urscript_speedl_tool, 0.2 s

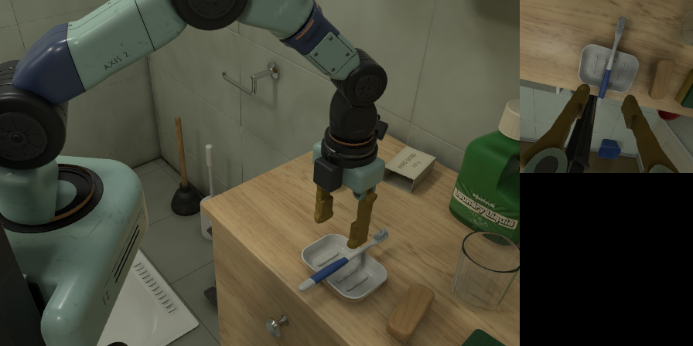R 113 484 523, 1 100 0, 62 -1 -79, 50. Camera 602, 0 60 80, 100 0 0

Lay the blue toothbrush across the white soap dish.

speedl(in_tool([0.001, 0.002, -0.073, 0.00, 0.00, 0.00]), a=5)
rq_move(129)
